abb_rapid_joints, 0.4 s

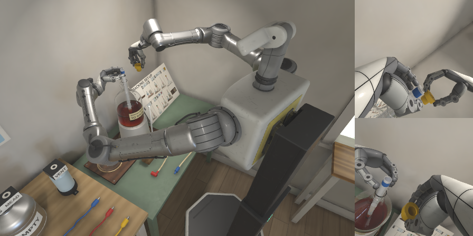R joints 91 30 -69 90 61 -77 65, 732 63 529, 0 0 -100, 97 26 0, 34, tips 14 24 134, 25 74 135, 6 74 136, -11 68 132. L joints 47 47 -25 76 137 -50 17, 739 166 516, -28 -96 1, -96 27 -5, 30, tips 15 -27 134, 25 -74 135, 6 -74 135, -11 -75 132. Torso joints 830. Base. Camera -186 598 1107, 54 -49 -69, -67 -74 0
T_ROB_R: MoveAbsJ [90.9,30.4,-69.1,89.7,61.4,-77.4,65.4], vmax, fine, tool0;
T_ROB_R: g_MoveTo 33.9;
T_ROB_R: Set_thumb [14.2,23.7,133.9];
T_ROB_R: Set_index [24.8,73.9,135.4];
T_ROB_R: Set_middle [6.1,73.5,135.6];
T_ROB_R: Set_ring [-11.0,68.1,131.7];
T_ROB_L: MoveAbsJ [47.2,47.0,-24.6,76.1,137.5,-50.1,17.3], vmax, fine, tool0;
T_ROB_L: g_MoveTo 30.3;
T_ROB_L: Set_thumb [14.8,-27.4,133.8];
T_ROB_L: Set_index [25.3,-73.8,135.2];
T_ROB_L: Set_middle [6.1,-73.9,135.5];
T_ROB_L: Set_ring [-11.1,-75.0,131.6];
Set_torso [830.4];
Set_base [0.0,0.0,0.0];

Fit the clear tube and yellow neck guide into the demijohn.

T_ROB_R: MoveAbsJ [91.2,30.1,-69.0,89.5,61.5,-77.6,65.4], vmax, fine, tool0;
T_ROB_R: g_MoveTo 18.9;
T_ROB_R: Set_thumb [14.2,41.7,129.9];
T_ROB_R: Set_index [23.5,62.1,132.4];
T_ROB_R: Set_middle [6.2,67.4,133.7];
T_ROB_L: MoveAbsJ [42.3,49.8,-21.5,77.3,139.6,-54.5,16.7], vmax, fine, tool0;
T_ROB_L: g_MoveTo 41.0;
T_ROB_L: Set_thumb [13.9,-21.9,133.8];
T_ROB_L: Set_index [25.3,-79.2,135.1];
T_ROB_L: Set_middle [6.1,-79.3,135.4];
T_ROB_L: Set_ring [-11.2,-79.4,131.5];
